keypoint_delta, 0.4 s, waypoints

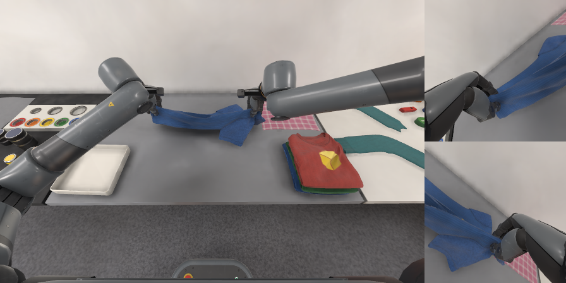R 148 413 481, 1 100 -1, 0 1 100, 0, tips 17 44 121, 25 59 124, 6 57 124, -13 52 121. L -206 410 484, 0 100 -1, 0 -1 -100, 0, tips 17 -44 120, 25 -60 124, 6 -57 124, -13 -53 121. Base. Head 0 50. Camera 1320, 0 77 64, 100 0 0

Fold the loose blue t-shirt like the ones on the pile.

R499439509500500500500500500t504525486i498481492m500491496r500500500 L499440507t504475487i498521491m500509496r500500500 B500500500 E500500
